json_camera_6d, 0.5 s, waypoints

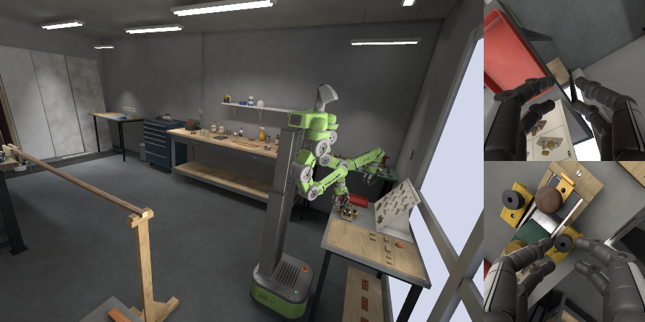R 696 309 1513, 13 94 32, -98 18 -12, 26, tips 19 -21 147, 18 21 146, -18 22 146, -18 -21 147. L 1026 178 1727, -9 95 32, 88 -7 46, 26, tips 18 21 146, 18 -21 147, -18 -21 147, -18 21 147. Base. Camera 766, 8 -94 -32
{"right": {"position": [0.696, 0.309, 1.513], "rotation": [0.174, 0.291, -0.941, -0.976, 0.179, -0.125], "gripper": 0.026, "thumb": [0.019, -0.021, 0.147], "index": [0.018, 0.021, 0.146], "middle": [-0.018, 0.022, 0.146], "ring": [-0.018, -0.021, 0.147]}, "left": {"position": [1.026, 0.178, 1.727], "rotation": [-0.460, -0.319, 0.829, 0.884, -0.073, 0.463], "gripper": 0.026, "thumb": [0.018, 0.021, 0.146], "index": [0.018, -0.021, 0.147], "middle": [-0.018, -0.021, 0.147], "ring": [-0.018, 0.021, 0.147]}, "base": [0.000, 0.000, 0.000]}

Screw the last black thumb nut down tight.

{"right": {"position": [0.683, 0.314, 1.503], "rotation": [0.956, 0.044, -0.289, -0.292, 0.219, -0.931], "gripper": 0.026, "thumb": [0.019, -0.021, 0.147], "index": [0.018, 0.022, 0.147], "middle": [-0.018, 0.021, 0.146], "ring": [-0.018, -0.021, 0.147]}, "left": {"position": [1.026, 0.178, 1.727], "rotation": [-0.460, -0.320, 0.828, 0.884, -0.074, 0.462], "gripper": 0.026, "thumb": [0.018, 0.021, 0.146], "index": [0.018, -0.021, 0.147], "middle": [-0.018, -0.021, 0.147], "ring": [-0.018, 0.021, 0.147]}, "base": [0.000, 0.000, 0.000]}
